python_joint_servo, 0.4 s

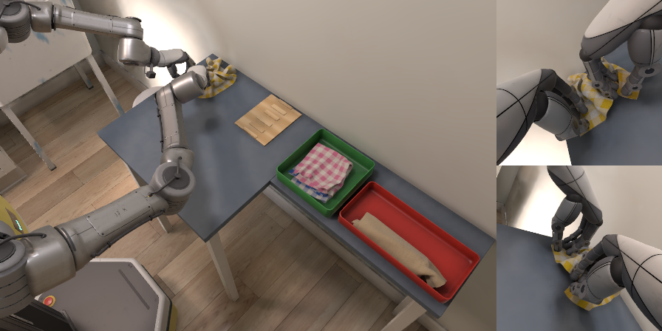R joints 65 9 -59 62 41 -40 19, 790 160 18, 23 15 -96, 64 72 26, 4, tips 17 42 133, 25 62 136, 7 62 135, -11 63 131. L joints 83 54 -102 72 -117 22 -124, 796 243 19, 20 -7 -98, -97 15 -21, 9, tips 17 -39 134, 25 -64 135, 6 -64 135, -11 -65 131. Torso joints 628. Base. Camera 293 -709 968, 34 45 -83, 73 -68 -7
right.servo_j([1.132, 0.150, -1.036, 1.075, 0.711, -0.697, 0.329])
right.gripper.move(0.004)
right.move_thumb(0.017, 0.042, 0.133)
right.move_index(0.025, 0.062, 0.136)
right.move_middle(0.007, 0.062, 0.135)
right.move_ring(-0.011, 0.063, 0.131)
left.servo_j([1.456, 0.947, -1.775, 1.258, -2.048, 0.378, -2.172])
left.gripper.move(0.009)
left.move_thumb(0.017, -0.039, 0.134)
left.move_index(0.025, -0.064, 0.135)
left.move_middle(0.006, -0.064, 0.135)
left.move_ring(-0.011, -0.065, 0.131)
torso.move(0.628)
base.move(0.000, 0.000, 0.000)

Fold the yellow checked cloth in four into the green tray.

right.servo_j([1.079, 0.186, -1.001, 1.192, 0.638, -0.817, 0.477])
right.gripper.move(0.015)
right.move_thumb(0.015, 0.031, 0.136)
right.move_middle(0.007, 0.063, 0.135)
left.servo_j([1.436, 0.977, -1.730, 1.349, -2.171, 0.434, -2.070])
left.gripper.move(0.015)
left.move_thumb(0.016, -0.032, 0.136)
left.move_middle(0.006, -0.064, 0.136)
